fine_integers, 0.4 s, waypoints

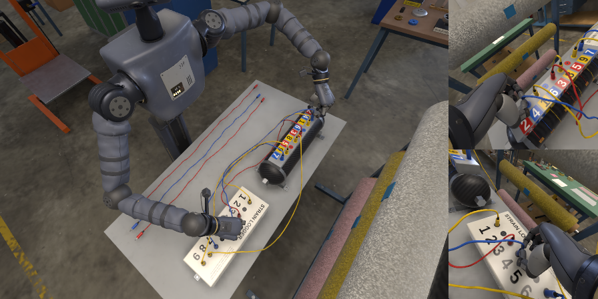R 504 -214 98, -12 23 -97, 87 50 1, 0, tips 18 36 106, 19 53 108, 7 44 69, -10 40 61, -21 40 56. L 516 348 194, -8 -25 -97, -93 37 -2, 0, tips 18 -36 106, 19 -54 108, 7 -44 69, -10 -40 62, -21 -39 55. Base. Camera 661 -359 978, -38 37 -85, 78 63 -8
50412,-21425,9845,-14552,-25235,-2117,0,1773,3610,10598,1949,5339,10776,658,4379,6903,-972,4031,6148,-2091,3955,5554,51616,34791,19414,16337,-24231,2368,0,1788,-3620,10643,1884,-5357,10805,680,-4396,6931,-979,-4002,6185,-2071,-3933,5547,0,0,0

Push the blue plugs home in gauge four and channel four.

50323,-21334,8005,-14523,-25180,-1966,0,1958,5302,9631,2198,3783,9715,658,4379,6519,-970,4126,5767,-2114,4059,5287,51545,34744,17413,16284,-24184,2227,0,1984,-5412,9637,2307,-3673,9703,683,-4399,6449,-974,-4088,5752,-2103,-4029,5240,-5,0,-2
